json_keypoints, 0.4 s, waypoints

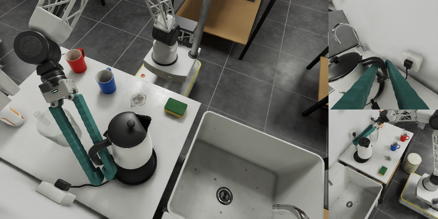R 1028 202 143, 48 68 -55, 67 -69 -27, 14. Camera 1060 398 768, -46 -16 -87, -42 91 5
{"arm": {"points": [970.4, 120.4, 209.9, 1016.3, 214.0, 148.0, 1039.3, 190.4, 138.9]}}

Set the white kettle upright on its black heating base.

{"arm": {"points": [991.0, 129.9, 204.1, 1045.4, 216.4, 139.6, 1062.0, 195.1, 131.2]}}
